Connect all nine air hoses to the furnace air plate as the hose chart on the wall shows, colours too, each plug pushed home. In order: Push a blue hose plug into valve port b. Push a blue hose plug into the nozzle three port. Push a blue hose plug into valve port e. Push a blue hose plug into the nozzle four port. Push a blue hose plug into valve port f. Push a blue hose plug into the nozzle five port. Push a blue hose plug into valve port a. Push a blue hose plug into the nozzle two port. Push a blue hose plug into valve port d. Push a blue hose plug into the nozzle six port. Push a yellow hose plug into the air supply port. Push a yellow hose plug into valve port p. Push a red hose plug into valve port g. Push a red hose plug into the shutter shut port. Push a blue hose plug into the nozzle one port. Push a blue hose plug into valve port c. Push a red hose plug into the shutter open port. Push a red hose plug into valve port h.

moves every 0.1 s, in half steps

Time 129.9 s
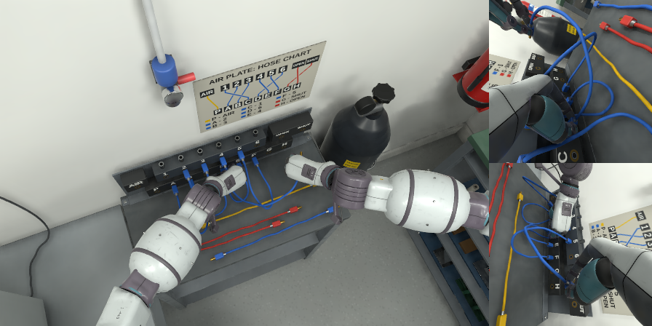C567 R547777368513581557404495529000t517547652i525575655m508556579e675718302 L490811373475580554412505452000t520456653i525427655m509445577e434730237

L492500503t501499499i499502499m500500510
Rt511537483i506462482 L496496500t501506500i499496500m500500509
L499486493t502506500m499500507
R500500500500498500500 L504472484t501506500i499497500m499500505
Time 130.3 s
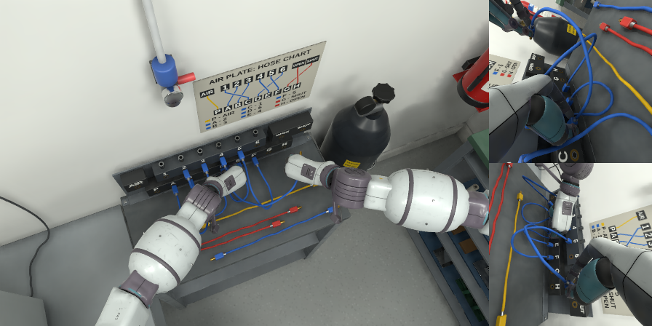C567 R547777369513581557404495529000t517547653i525575655m508556579e675718302 L490810372474580554413504452005t522460653i524422655m509446587e433730236

R500500500500494500500 L511454472t500504500m499499506
R503498499500490500500 L517438462m500499507
R503498499500484500500 L519422452i500501500m500499507
R501500496500480500500 L516416444500498500500
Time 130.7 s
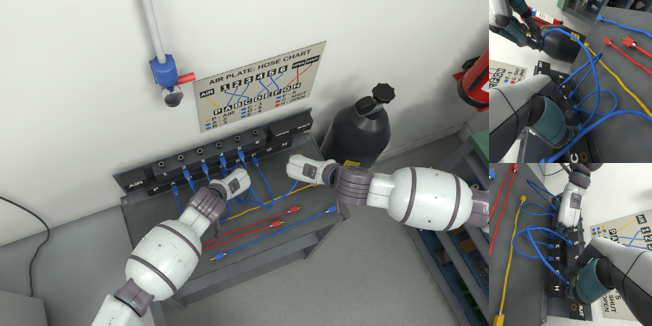C567 R547777369509581558402495522000t518547653i525575655m508556579e677716302 L493799365474581553413503451010t522463653i523421655m508445596e428728230

R496504494500478500500 L505424439499494497500t500499500m500500501
R488506491500478500500 L489438437499488497500t500498500m500501498
R478508489500478500500 L462452439498480499500
R472510484500478500500 L440466439500474500500m500501497
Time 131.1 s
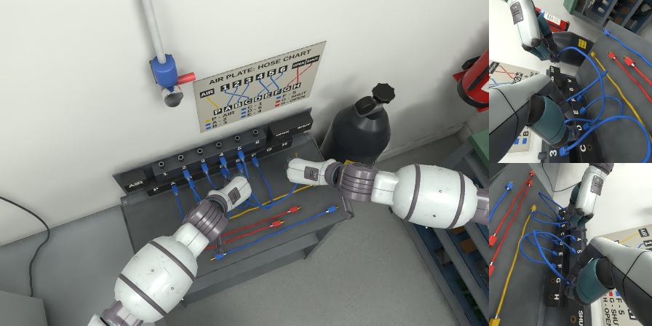C567 R545778367500580560400495506000t518547653i525575655m508556579e678713302 L491785352470581550417504444007t522462653i523423655m508445596e420727219

R464512481500480500500 L422476441500470500500m500500497e466498430
R461510478499482502500 L414482440500468500500
R460510477499482502500 L410484440500466500500
R461514480500480500500 L412488441498466499500
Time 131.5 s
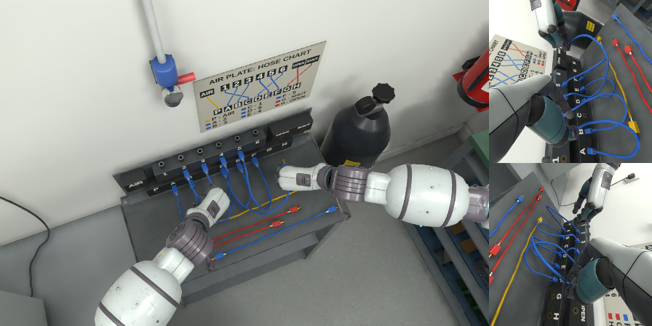C567 R536780363491580559400495492000t518547653i525575655m508556579e674713305 L473781339460581542432505427007t522461653i523423655m508445593e414727204

R461514489500482500500 L418486448499468502500
R461512501500484500500 L427488456499472502500
R464516520498488499500 L443494464499478502500
R464516537498492499500e456484530 L460494475500484500500
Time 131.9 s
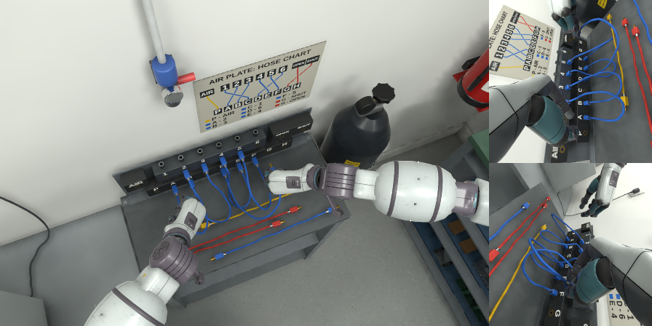C567 R528783362485580558402495480000t518547653i525575655m508556579e668712309 L458779329453581533447504415007t522461653i523423655m508445593e410726192

R468516552e455484527 L479496487e494492489
R472514558e456488523 L493500495499496502500e496492499
R479508552e465490518 Le499496504
R487508538e473492513
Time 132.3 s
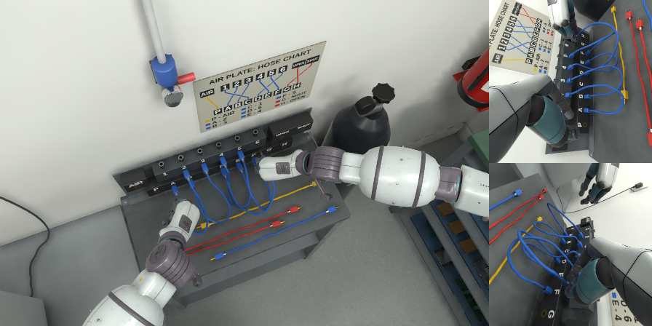C567 R522786374484581557402495479000t518547653i525575655m508556579e658709314 L455779327451581531451504413007t522461653i523423655m508445593e409725191

R491506522e484496509
R494498515
R498502506
hold
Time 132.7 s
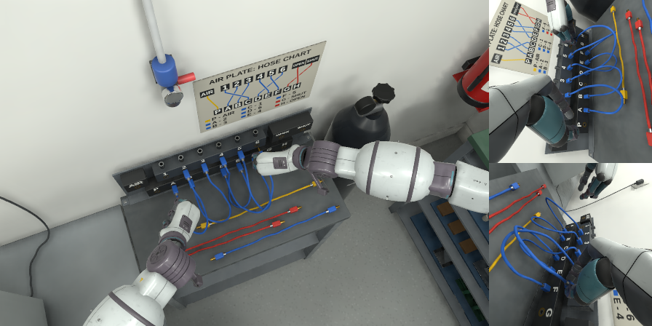C567 R521787377484581557402495479000t518547653i525575655m508556579e655708315 L455779327451581531451504413007t522461653i523423655m508445593e409725191

hold
hold
hold
R499502502499496502500
R500504506499492502500
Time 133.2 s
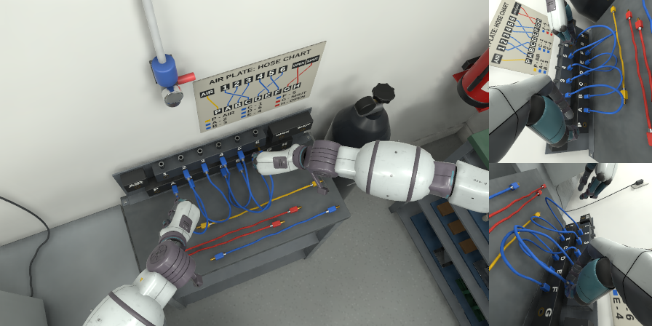C567 R521787377483581557403495478000t518547653i525575655m508556579e655708316 L455779327451581531451504413007t522461653i523423655m508445593e409725191

R500502511
R498502510
R496500509
R496498509
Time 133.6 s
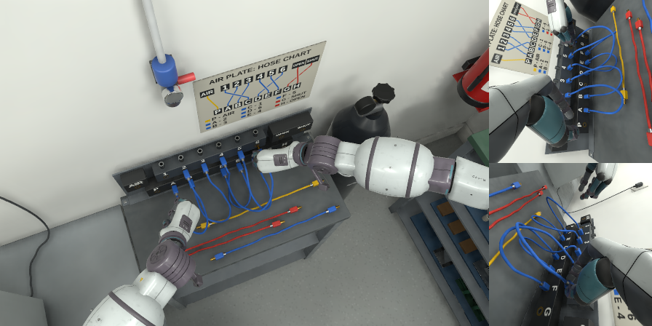C567 R520788379481581556403495476000t518547653i525575655m508556579e654706317 L455779327451581531451504413007t522461653i523423655m508445593e409725191

R496498509
R498502510
R497500512
R498500516
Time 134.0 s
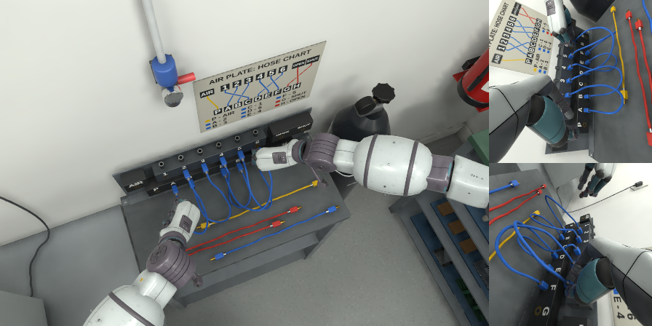C567 R520788381481581556403494475000t518547653i525575655m508556579e652705317 L455778327451581531451504413007t522461653i523423655m508445593e409725191

R497500518500502500500 L499500502
R497502518
R497502518
R497502523
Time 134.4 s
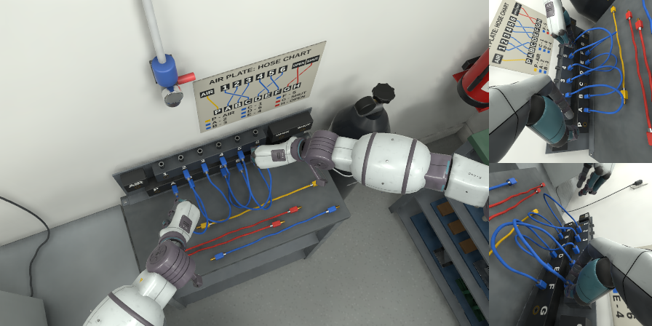C567 R519787382481581556403494476000t519547653i525575655m508556579e651705318 L455778327451581531451504413007t522461653i523423655m508445593e409725191

R497504525
R499504504500500500500t506537483
R503504499500502500500
hold
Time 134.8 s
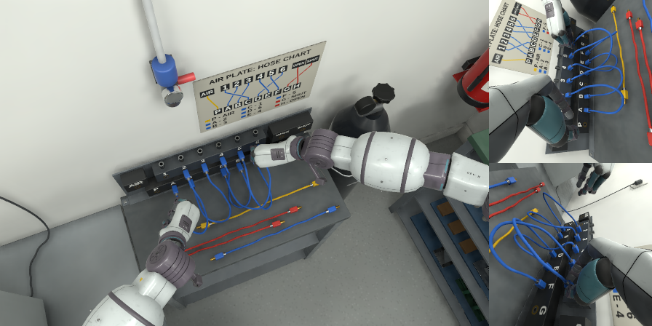C567 R518788383481581556403494476000t518547653i525575655m508556579e651705318 L455779327451581531451504413007t522461653i523423655m508445593e409725191

hold
hold
hold
R504502501t509535485i506463483
Rt504517494i502481494
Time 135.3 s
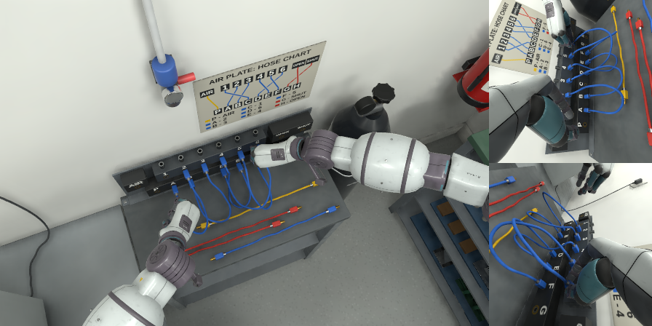C567 R519788383481581556403494476000t517547653i525575655m508556579e651705318 L455778327451581531451504413007t522461653i523423655m508445593e409725191

R504500500503502499500t500499500i500499500
R506496496i500501500
R508488490
R509476482t500499500i500499499
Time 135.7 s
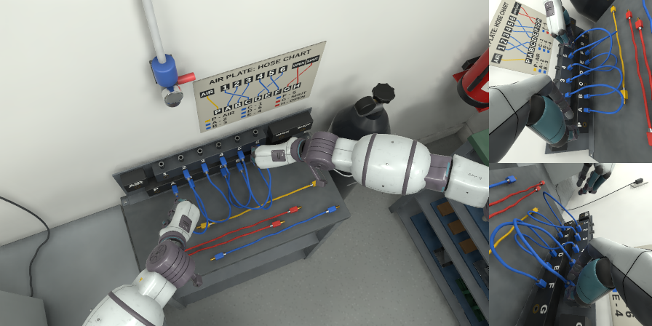C567 R519787382482580557403495477001t517546653i524579656m508556579e652706317 L455779327451581531451504413007t522461653i523423655m508445593e409725191

R513466473500502500500t500498500i500499499 L503498497500498500500
R524464462500508500500t500495500i500502499 L509500493500494500500
R532470452500514500500t502494500i499502499m500501504 L516502491500492500500
R542480450500524500500t503495501i499500500m500498508 L526502489500486500500
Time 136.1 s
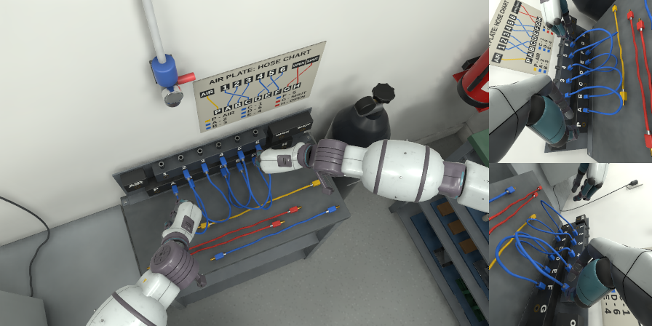C567 R524780375485580558402495482006t517542653i524579655m508556579e661707314 L457779326450581529454504411007t522461653i523423655m508445593e410726191

R549490448500532500500t503497500m500498509 L532502485500482500500
R556498447500536500500t502499500i500498500m500499505 L540504481500480500500
R559502448500538500500t502500500m500500503 L538502481501478503500
R559502448500540500500m500500503e538532464 L540500480501476503500
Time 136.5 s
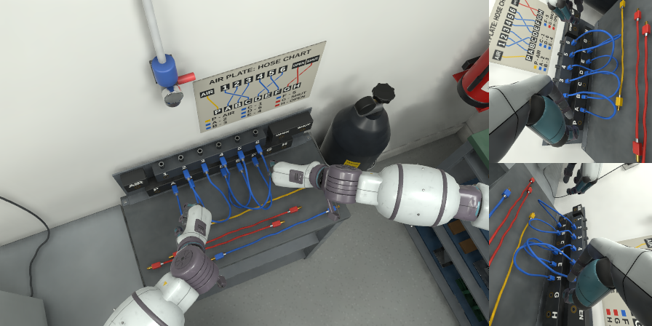C567 R536779364500581559400495507007t520539653i523578655m509555587e672716305 L464779322447581523467504406007t522461653i523423655m508445593e413733195

R558506448501540498500m500500503 L540504480499476502500
R559504448501540498500m500500503 L540504481499478502500
R559506448501540498500m500500503 L540506481499478502500
R558510452501540498500 L540508481499476502500
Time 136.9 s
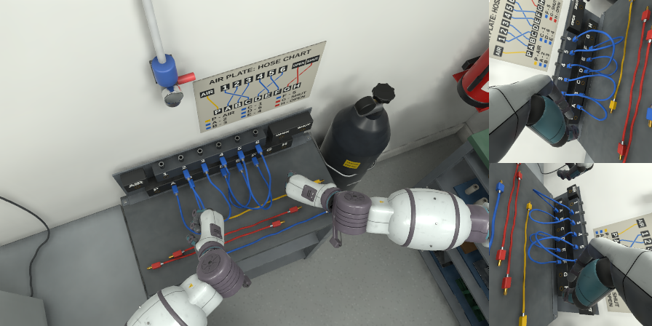C567 R549779353516581557407494535006t521539653i524578655m509554591e678722298 L472780317443581514483504402007t522461653i523423655m508445593e420740200

R557516460501540498500 L542512482499476502500
R556528468501540498500 L542524487499478502500
R554536478499540497500e499524487 L541534489500478500500e543540532
R553546487499540497500e493526491 L540544490500478500500e546540531
